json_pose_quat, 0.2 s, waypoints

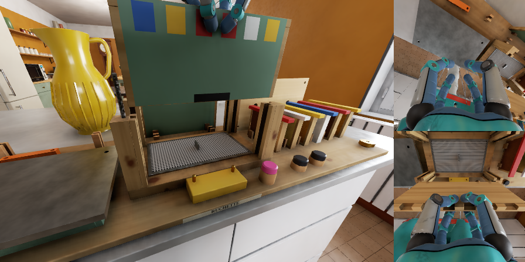R 372 -117 261, 1 0 -100, -68 -73 -1, 11, tips 0 -11 121, 12 0 122, 0 13 123, -13 0 122. L 409 168 259, 1 0 -100, 97 -22 1, 30, tips 0 22 123, 22 0 123, 0 -22 123, -22 0 123. Base. Head -17 24. Camera 165 -27 208, 87 -27 -41, -30 -96 0
{"right": {"position": [0.372, -0.117, 0.261], "rotation": [0.001, -0.931, 0.366, -0.005], "gripper": 0.011, "thumb": [0.000, -0.011, 0.121], "index": [0.012, 0.000, 0.122], "middle": [0.000, 0.013, 0.123], "ring": [-0.013, 0.000, 0.122]}, "left": {"position": [0.409, 0.168, 0.259], "rotation": [0.001, 0.782, 0.623, 0.005], "gripper": 0.030, "thumb": [0.000, 0.022, 0.123], "index": [0.022, 0.000, 0.123], "middle": [0.000, -0.022, 0.123], "ring": [-0.022, 0.000, 0.123]}, "base": [0.000, 0.000, 0.000], "head": [-0.300, 0.419]}

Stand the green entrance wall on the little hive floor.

{"right": {"position": [0.372, -0.116, 0.255], "rotation": [0.001, -0.931, 0.365, -0.005], "gripper": 0.000, "thumb": [0.000, 0.011, 0.106], "index": [-0.021, 0.000, 0.094], "middle": [0.000, -0.022, 0.093], "ring": [0.021, 0.000, 0.094]}, "head": [-0.298, 0.419]}
